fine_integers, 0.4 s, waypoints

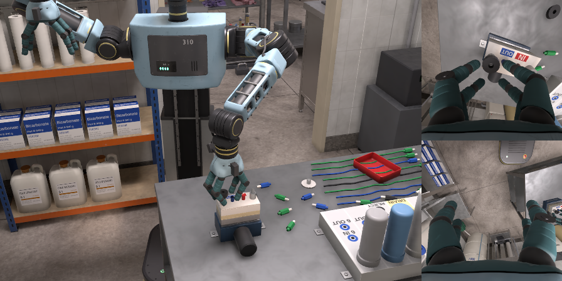R 363 -331 489, 0 0 -100, 0 100 0, 112, tips 19 -66 131, 19 66 131, -19 66 131, -19 -66 131. L 585 164 147, 0 1 -100, -52 85 1, 36, tips 19 26 131, 19 -27 131, -19 -20 130, -19 20 130. Base. Camera 1599 171 908, -86 -4 -50, -3 100 -2
36306,-33091,48948,-3,-31396,-11,11170,1858,-6587,13115,1857,6572,13121,-1857,6571,13121,-1857,-6572,13120,58517,16412,14687,-8509,30215,93,3613,1863,2557,13084,1857,-2676,13097,-1857,-2017,12976,-1857,2035,12999,0,0,0

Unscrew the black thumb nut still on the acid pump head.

36289,-33109,48949,-2,-31411,2,11170,1858,-6583,13116,1857,6567,13122,-1857,6567,13122,-1857,-6567,13122,58706,15381,14707,188,31391,100,3356,1862,2509,13081,1857,-2543,13128,-1857,-2458,13090,-1857,2457,13085,10,0,-1
